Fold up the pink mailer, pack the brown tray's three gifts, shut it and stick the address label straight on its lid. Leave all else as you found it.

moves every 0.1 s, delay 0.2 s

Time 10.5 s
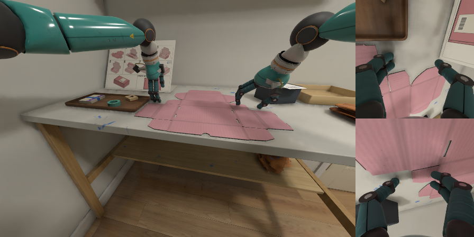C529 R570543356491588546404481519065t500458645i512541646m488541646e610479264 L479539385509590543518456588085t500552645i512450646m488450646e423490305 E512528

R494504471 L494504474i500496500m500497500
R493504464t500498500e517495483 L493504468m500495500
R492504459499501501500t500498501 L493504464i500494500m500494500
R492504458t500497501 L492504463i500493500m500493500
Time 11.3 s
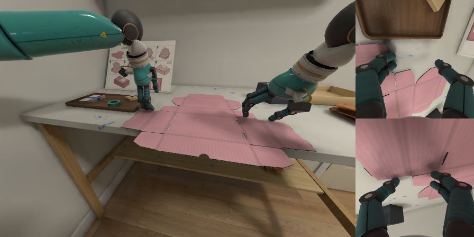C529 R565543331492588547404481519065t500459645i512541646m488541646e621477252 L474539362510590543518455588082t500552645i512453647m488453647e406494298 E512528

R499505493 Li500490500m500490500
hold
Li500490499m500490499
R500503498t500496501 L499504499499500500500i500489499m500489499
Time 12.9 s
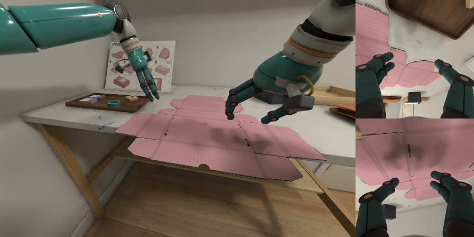C529 R542534312496589545403486520066t500458645i512541646m488541646e615475259 L477532362537592507486498599086t500552645i512448646m488448646e410492300 E512528

R469502477 L502500501489491488500
R469502477499500498500 L502498501489491488500
R470503478499500498500 L502498500489491488500
R472506480499499498500 L502499500489491487500
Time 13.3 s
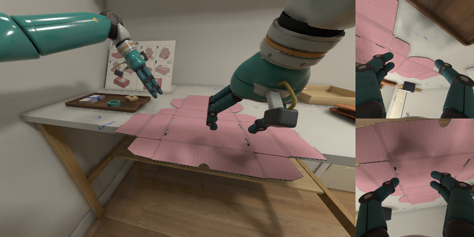C529 R531534304499590544402489519066t500458645i512541646m488541646e605479268 L478531362551586499476515596086t500552645i512448646m488448646e411495300 E512528

R480513485499499498500 L502500501489491488500
R488517491 L502499501489491488500
R495513496 L503499500489492488500
R498505498 L503499500489492488500
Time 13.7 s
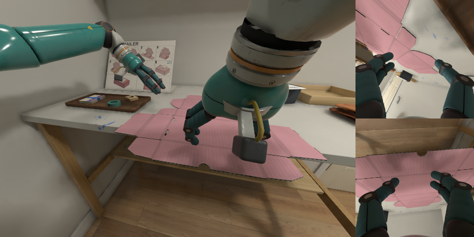C529 R519538295502590543402493518066t500458645i512541646m488541646e593484275 L479530362568573493467538586086t500552645i512448646m488448646e411498298 E512528

L503499500489491488500
L502500500489491488500
L502499500489491487500
R500501500 L502500500489491487500
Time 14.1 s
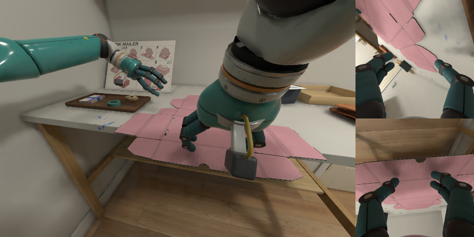C529 R518541294502590543402493518066t500458645i512541646m488541646e591486275 L481530362581558492466558574086t500552645i512448646m488448646e411502296 E512528

R500506501 L502500500489491488500
R500511501 L503499499489492488500
R500513500 L503499499489492488500
R500514500 L505500500489492488500
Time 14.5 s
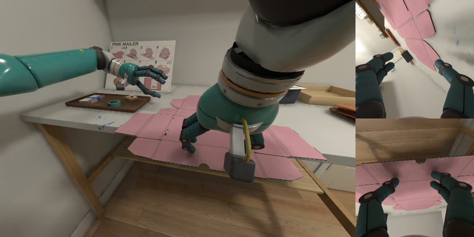C529 R518542294501590543402493518066t500458645i512541646m488541646e591487275 L482529362591541496469575558086t500552645i512448646m488448646e411508293 E512528

R501514501 L513501500491496491500
R501513501 L523502499493501493500
R501508501 L528501499495503494500
L528502499495504495500
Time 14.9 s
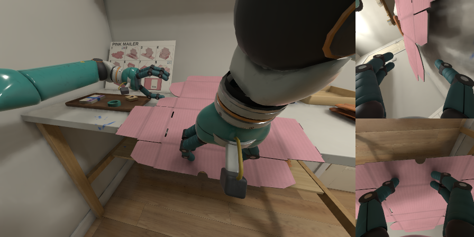C529 R518547294502590543402493518066t500458645i512541646m488541646e591490274 L485528362596527499476586545086t500552645i512448646m488448646e412513290 E512528

L527502499495504495500
R500499500 L526501499495503495500
R500492499 L517501499497502497500
R500483500501500500500e500488504
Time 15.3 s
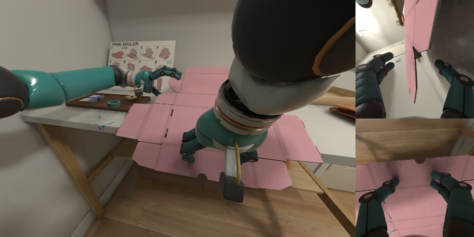C529 R518549295502590543402493518066t500458645i512541646m488541646e591491273 L499529361598517491488592538086t500552645i512448646m488448646e423513294 E512528

R501475508506500500500e501483505
R503472518511499499500
R506480525514499499500
R508491530516498499500
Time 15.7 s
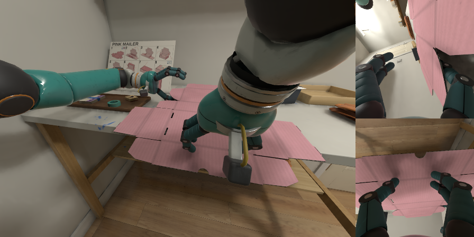C529 R518541297502588548402492518066t500458645i512541646m488541646e592487275 L501529361598515490490593536087t500552645i512448646m488448646e427512295 E512528

R508497533517498498500
R507498533517498498500
R506504528515499499500
R506511522513499499500e503507497
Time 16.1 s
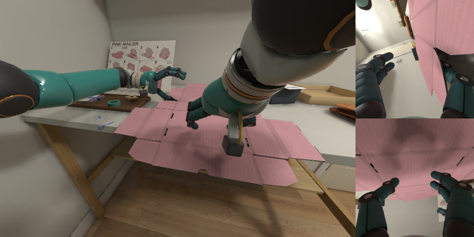C529 R521537311502574567401491513066t500458645i512541646m488541646e594484274 L501529361598515490490593536087t500552645i512448646m488448646e426512295 E512528

R503516513508499499500
R501516506
R500516501501500501500
R500515500
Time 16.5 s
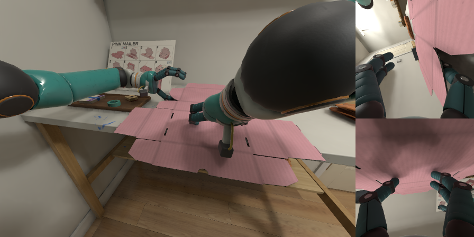C529 R523540319502563578401491510066t500458645i512541646m488541646e595486273 L501529361598515490489593536087t500552645i512448646m488448646e426512295 E512528

R500513499 Lt500498501
hold
Lt500496501
Ri500500501
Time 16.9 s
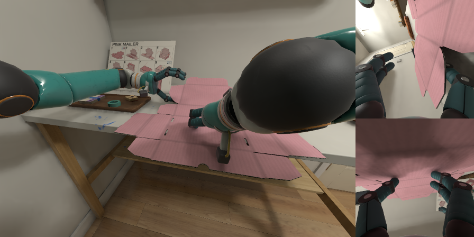C529 R523543320502561580401490510066t500458645i512541646m488541646e594489273 L501529361598515490489593536090t500555645i512448646m488448646e426513295 E512528

L500498500501500500500t500498500i500502500m500501500
L497490496507503499500t500491501i500507501m500507501
Rt500501501 L493482490513507499500t500480499i500515500m500515500
L493479487516509499500t500469497i500522499m500523499
L494480485516510499500t500476497i500516499m500516499
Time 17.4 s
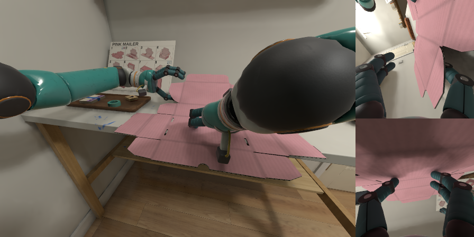C529 R523543320502560580401490510066t500458645i512541646m488541646e594489273 L500526359598515488491590543083t500552646i512452647m488452647e425513295 E512528

L494482483516510500500t500505500i500494500m500494500e493499498
L494485481516510501500t500509501i500493501m500493501e492500498
Ri500501501 L494487480515511501500t500511501i500492501m500492501
L494490478515511502500t500503500i500498500m500498500
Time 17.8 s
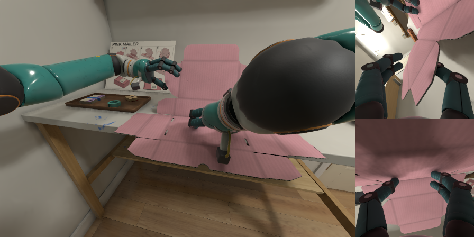C529 R523543319502561580401490510066t500458646i512541646m488541646e594490273 L498518352596519478499577564058t500539646i512464646m488464646e421512294 E512528

L493493476515510503500
L493496473515509503500t500501500i500503500m500503500
L493500471515509503500t500491499i500507499m500507499
L492504470516509504500t500480498i500514498m500514498
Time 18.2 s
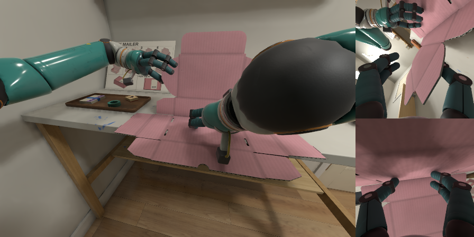C529 R523543320502560580401490510066t500458646i512541647m488541646e594489273 L495514342591529469508560580071t500548646i512460647m488460647e416512293 E512528

L492509470516509504500t500470495i500519496m500519496
L492511470515509504500t500469492i500520495m500520495
L493515470514508505500t500502501i500494502m500494502e485508485
L494518471514508505500t500513504e486509484
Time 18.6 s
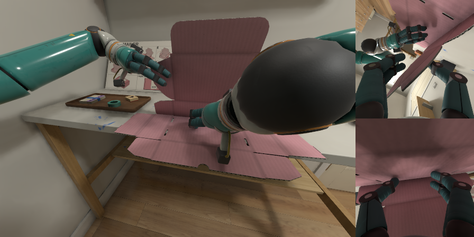C529 R523543320502560580401490510066t500458646i512541647m488541646e594489273 L491517328585542467516540590034t500527643i512476644m488476644e407514287 E512528

L494519475510506503500t500517505m500485504e488509484
L496515485505504502500t500511502m500494501
L501499508502502501500t500507501m500499500
L507482531
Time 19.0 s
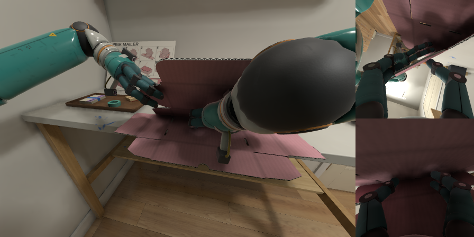C529 R523543320502560580401490510066t500458646i512541647m488541646e594489273 L488524316579553467523524594050t500535646i512468647m488467647e401518280 E512528

L510479544t500501500
Rt500501500 L511487547500500500500t500502499i500504500m500505500
Ri500502500 L512499543503500500500t500500499i500505500
L513509536506501500500t500499499i500501500m500501500
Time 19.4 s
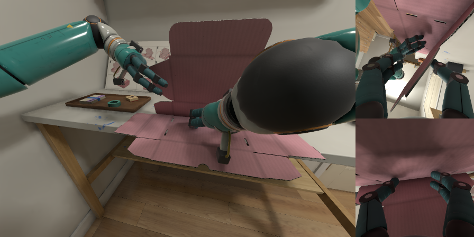C529 R523543320502560580401490510066t500458646i512541647m488541646e594489273 L491518329578553467524523594056t500540646i512468647m488467647e406512288 E512528

L510518521511502499500t500490499i500504499m500505499
L506525507516503499500t500477495i500514496m500514496
L504529500519504499500t500468490i500523493m500523493
Ri500501501 L503529498518504499500t500473490i500520493m500520493
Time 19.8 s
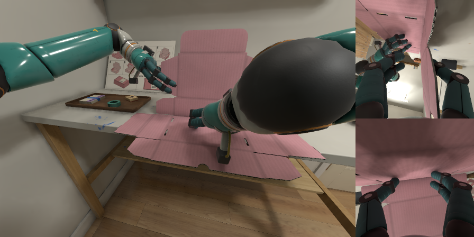C529 R523543320502561580401490510066t500458645i512541646m488541646e594489273 L496523341577556471527512595046t500535645i512472646m488473646e416507296 E512528

L503528496513502498500t500508504i500490503m500490503e497519485
L504527494507501497500t500520509
L509524494502501494500t500523508i500483505
L513519495499500491500t500515504i500493502
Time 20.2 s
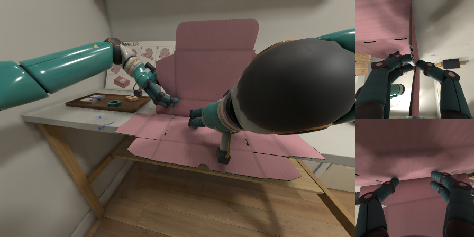C529 R523543320502561580401490510066t500458645i512541646m488541646e594489273 L497534340577560480532490594006t500512639i512489641m488489642e414514290 E512528

L510516497
R500507498497499500500 L503514500499500498500t500502500
R497492494494498499500 L500512501t500496498i500501500m500501500
R493476489491495497500 L500512501t500487496i500505500m500505499
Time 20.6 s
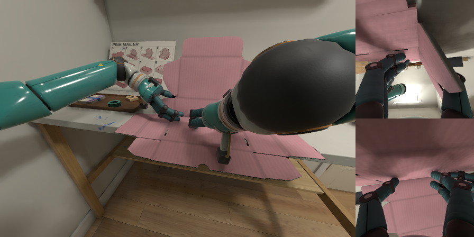C529 R523543320502561580401490510066t500458645i512541647m488541646e595489273 L501542338583552480531486594046t500537648i512473646m488474646e416521286 E512528

R491475490493491493500 Lt500481495i500510499m500510498
R489488489496487490500i500499499 Lt500478493i500514497m500514496
R488497489497486488500t500499500e490484509 Lt500485495i500513498m500509497
R489499490498486488500e489485509 Lt500492498i500511499m500504500
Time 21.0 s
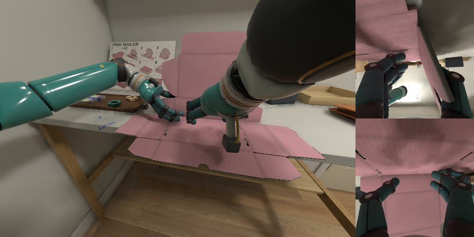C529 R520536315499568573400498501066t500459646i512542647m488541646e594483275 L501542338583552479532488594032t500526645i512474645m488480645e417521286 E512528

R489500490498485488500 Lt500498501i500506501m500499502
R488500489498485488500 Lt500500502i500502502m500497502
R488499489498486489500 Lt500501501
R489500490498486489500 Lm500498501
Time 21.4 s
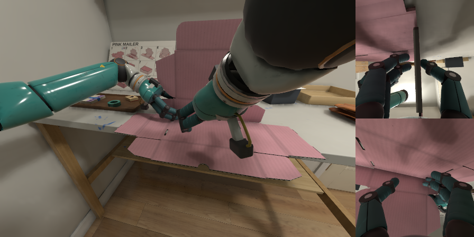C529 R516535311496570571403514481066t500458646i512541646m488541646e590476278 L502542338583552479532487594018t500519643i512482644m488486644e417521286 E512528

R489500490498485488500 Lt500501500i500501501
R489500490499485488500 Lt500501501i500500502m500499501
R489500490498486488500 Lm500499501
R489500490498486489500
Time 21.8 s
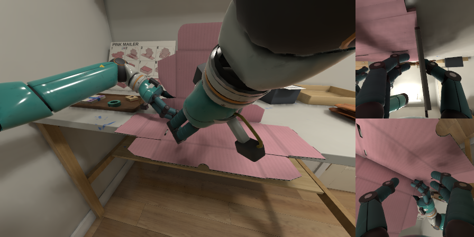C529 R510535305493573568415531458066t500458646i512541646m488541646e585472281 L501542338583552479531487594022t500522644i512482645m488483646e417521286 E512528

R489499490498486489500 Lm500499500
R489500489498485488500 Lt500499500i500499501
R488500490498485488500e480484505
R488500490498486489500 Lm500499500
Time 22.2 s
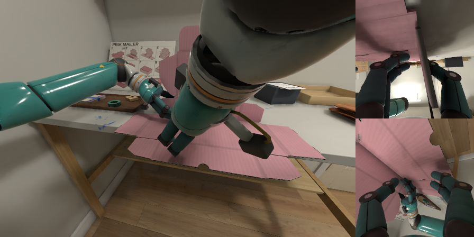C529 R506534301492575565430542442066t500458646i512541646m488541646e578467284 L501542338583552479531487594024t500523645i512482645m488482646e417521286 E512528

R489501490498486489500 Lt500500499
R490506490498486488500
R490514492499488490500
R492523495499490493500 Lt500499500i500499502
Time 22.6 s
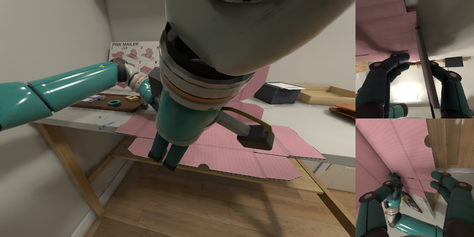C529 R500535295491579561456552427066t500458646i512541646m488541646e570461285 L501542338583552479531487594026t500524645i512482645m488481646e417521286 E512528

R497528502499495496500
R501526508
R503514516
R504503521
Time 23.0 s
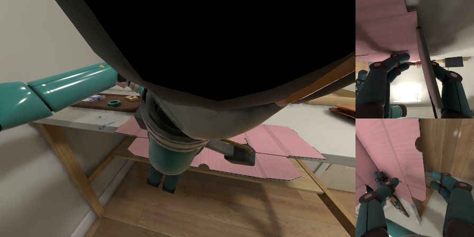C529 R497543293492580559470555422066t500458646i512541646m488541646e564464286 L501542338583552479531487594026t500525645i512482645m488481646e417521286 E512528

R503498516
hold
hold
hold
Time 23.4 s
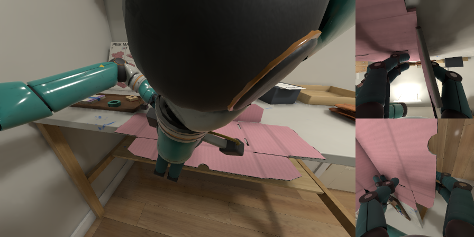C529 R498546300492580559470554422066t500458646i512541646m488541646e566465286 L501542338583552479531487594026t500525645i512482645m488481646e417521286 E512528

hold
hold
R501501502
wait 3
R498491499
R497480497
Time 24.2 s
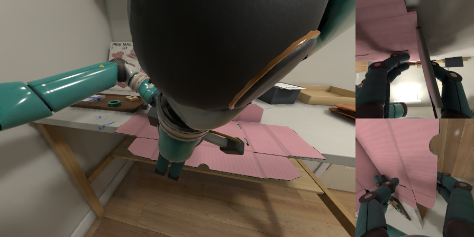C529 R499546300492580559469554422066t500458646i512541646m488541646e567465286 L501542338583552479531487594026t500525645i512482645m488481646e417521286 E512528

R500475501499503502500
R503475506498506506500
R506480510497509510500m500497500
R508485512496511512500
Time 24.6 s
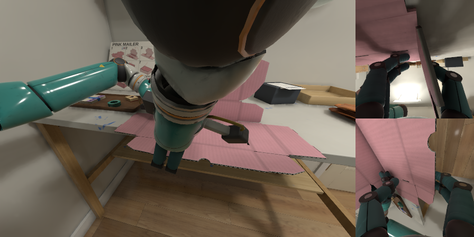C529 R498539299492580559468554422067t500458646i512541646m488543647e567460286 L501542338583552479531487594027t500525646i512482645m488481646e417521286 E512528

R509489515494513513500m500493500e526497493
R509492519494514514500m500490500e526500493
R510496521494514514500m500488500
R511499523493513514500m500487500
